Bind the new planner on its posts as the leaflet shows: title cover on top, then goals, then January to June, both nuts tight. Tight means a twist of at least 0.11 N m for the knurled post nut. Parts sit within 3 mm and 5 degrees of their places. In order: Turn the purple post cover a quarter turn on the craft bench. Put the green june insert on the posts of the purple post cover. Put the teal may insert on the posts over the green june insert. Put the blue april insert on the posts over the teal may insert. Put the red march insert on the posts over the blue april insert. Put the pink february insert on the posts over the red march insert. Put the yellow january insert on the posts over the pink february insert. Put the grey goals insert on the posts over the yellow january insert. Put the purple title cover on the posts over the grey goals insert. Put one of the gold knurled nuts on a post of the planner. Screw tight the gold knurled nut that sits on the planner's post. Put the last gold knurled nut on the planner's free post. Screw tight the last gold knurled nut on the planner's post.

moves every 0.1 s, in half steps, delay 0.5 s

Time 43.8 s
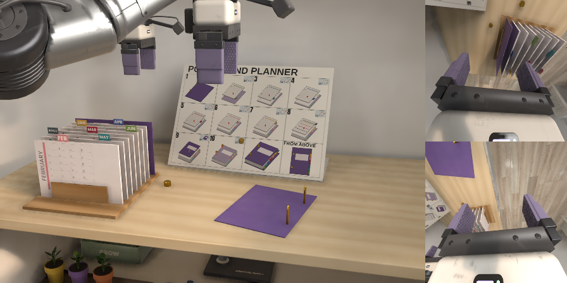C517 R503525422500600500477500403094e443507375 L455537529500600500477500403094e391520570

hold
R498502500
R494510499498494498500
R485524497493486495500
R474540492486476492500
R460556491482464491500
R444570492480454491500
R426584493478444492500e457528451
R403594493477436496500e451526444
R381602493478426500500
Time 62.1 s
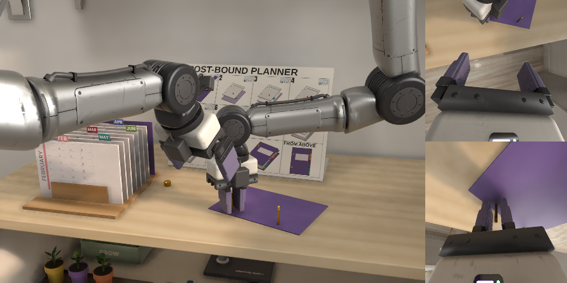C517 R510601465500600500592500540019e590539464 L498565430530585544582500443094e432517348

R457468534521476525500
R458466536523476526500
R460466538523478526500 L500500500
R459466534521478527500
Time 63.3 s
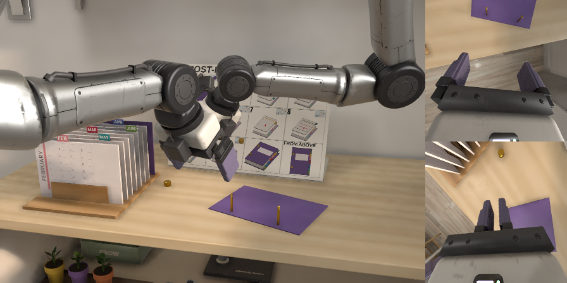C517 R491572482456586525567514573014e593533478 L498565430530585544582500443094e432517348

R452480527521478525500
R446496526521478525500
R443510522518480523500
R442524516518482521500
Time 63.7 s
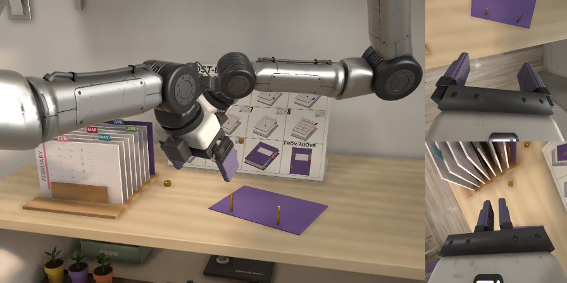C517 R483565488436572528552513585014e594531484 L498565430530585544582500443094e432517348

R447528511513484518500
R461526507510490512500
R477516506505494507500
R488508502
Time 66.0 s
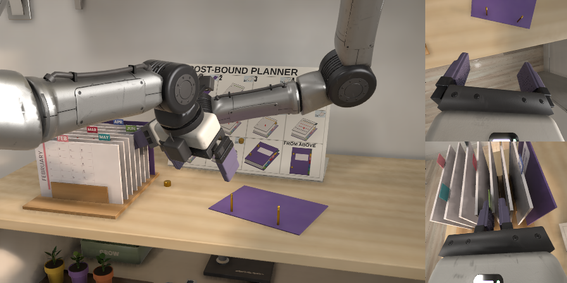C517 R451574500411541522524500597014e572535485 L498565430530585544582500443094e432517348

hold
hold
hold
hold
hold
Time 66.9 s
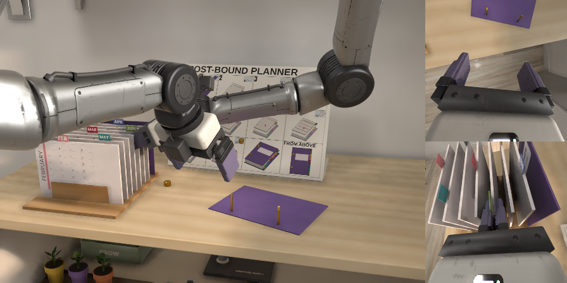C517 R451575500411541522524500597005e570535485 L498565430530585544582500443094e432517348

R518466497e524488520
R532446494e541484523
R547440490e554482517
R572452481500502502500e578486503
R595470475e597488483
R608484469496504503500
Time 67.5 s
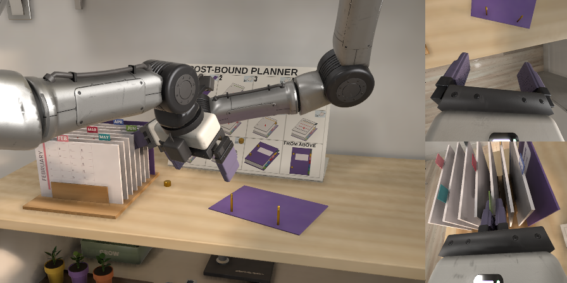C517 R451574500411541522524500597004e571534486 L498565430530585544582500443094e432517348

R612486466491504504500
R612490466485506507500
R612492466479508510500
R609496464474510513500
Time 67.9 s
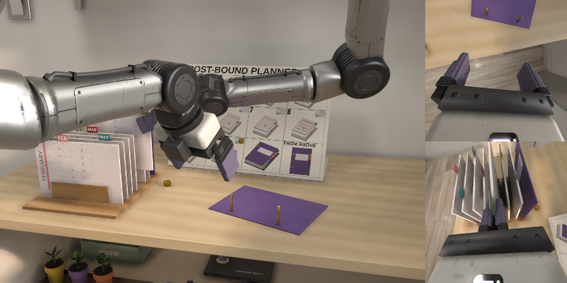C517 R460563498412541522525500597004e582531490 L498565431530585544582500443094e432516348

R603500463470510515500
R588510470468510516500
R571520475466508516500
R559526479464508516500
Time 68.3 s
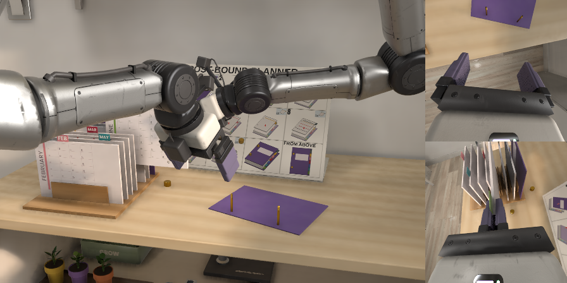C517 R483560491411540523527506596004e605527481 L498565430530585544582500443094e432517348

R553526480465508518500
R555526478465506518500
R555528478465506518500
R554528482464506516500
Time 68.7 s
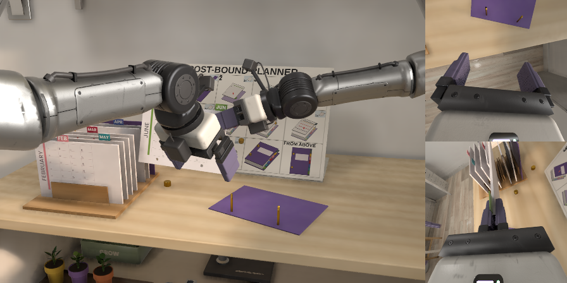C517 R504560484409536521532528590004e624521465 L498565430530585544582500443094e432517348

R553528480464508516500
R553526480464508516500
R555526480464506516500e514486477
R553526480464506516500e511488484
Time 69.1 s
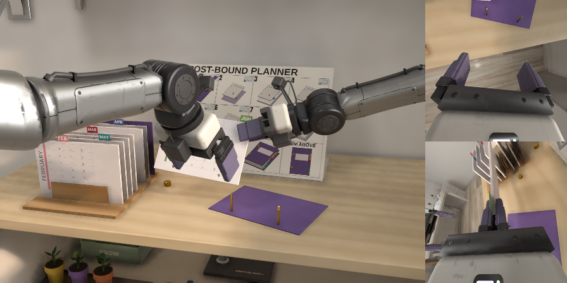C517 R516565480406529517531554578004e631517454 L498565430530585544582500443094e432517348

R553528480464506516500
R553528480465508518500
R556526482465506518500
R554526482464506516500
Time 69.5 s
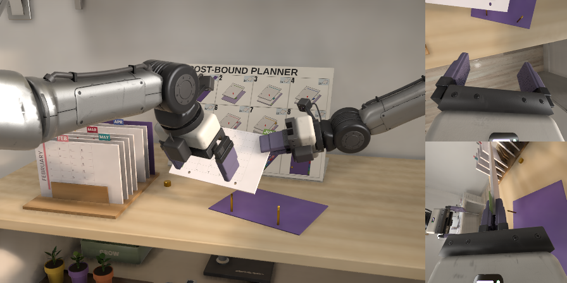C517 R527571475404522516527575560004e635514448 L498565430530585544582500443094e432517348

R550526483466506516500
R542532484472506513500
R532534488479504510500
R517528495489502506500
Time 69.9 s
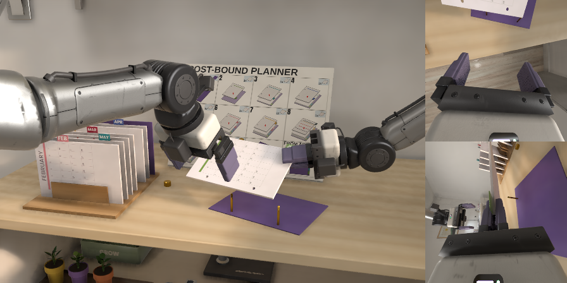C517 R538576471402514516519590538004e638511446 L498565430530585544582500443094e432517348

R506520499
R500514500498500500500
R498508500
R498504500
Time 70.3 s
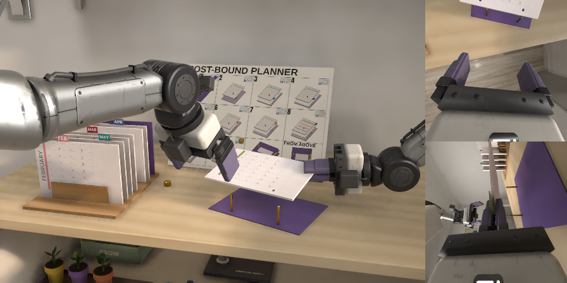C517 R549582468402506518509598515004e638511445 L498565430530585544582500443094e432517348

R500502500
hold
hold
hold
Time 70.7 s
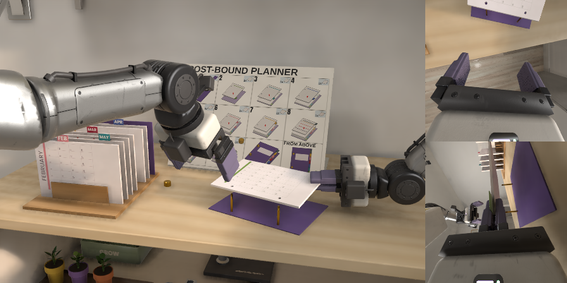C517 R551587467402505518507599510004e635514445 L498565430530585544582500443094e432517348

hold
hold
R498504498
R497508496502500502500
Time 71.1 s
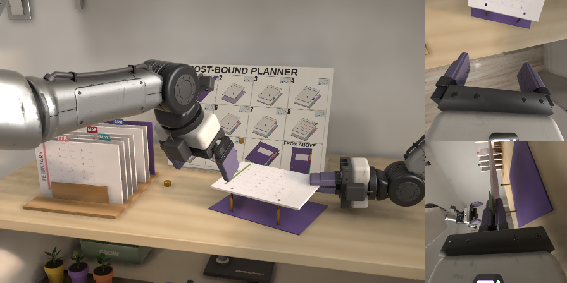C517 R551587467402505518507599510004e635514445 L498565430530585544582500443094e432517348

R497510496
R500508498
R500504500
R500502502
R503502504
R503504504
R502504500
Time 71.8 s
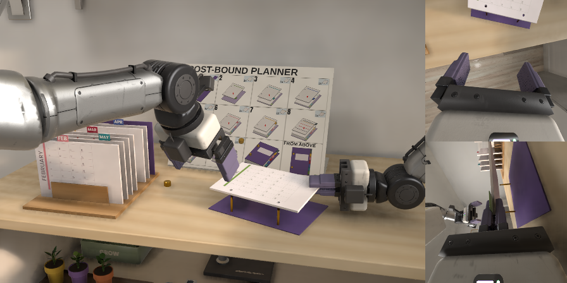C517 R551589466402504518506599511004e634515444 L498565430530585544582500443094e432517348

R500506498
R499504496501500496500
R498502498503502491500
R498504498504502487500
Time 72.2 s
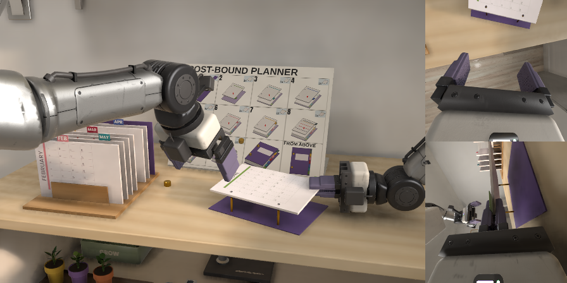C517 R551589467402504518507599511004e633516445 L498565430530585544582500443094e432517348

R498510498503502485500
R498508500
hold
hold
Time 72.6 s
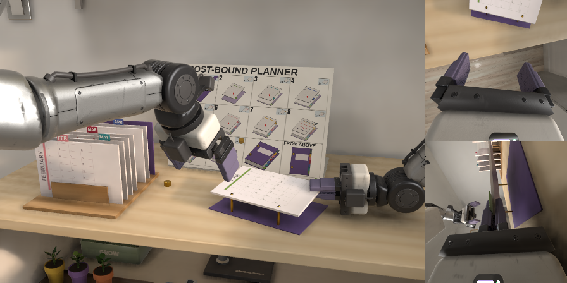C517 R551591467402505518508599511004e633516444 L498565430530585544582500443094e432517348

hold
R500500500500500500514
R500500500500500500509
hold
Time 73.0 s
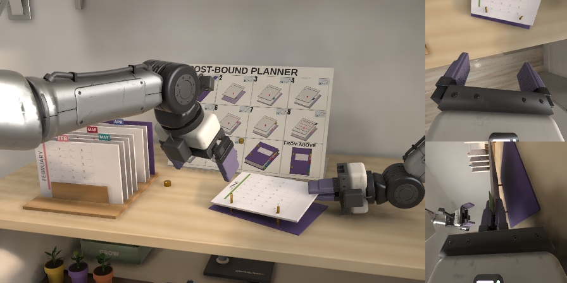C517 R550592466403514520517598513004e634515444 L498565430530585544582500443094e432517348

hold
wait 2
R500500500498500498517
R498504500493502495500
R498508500488502490500
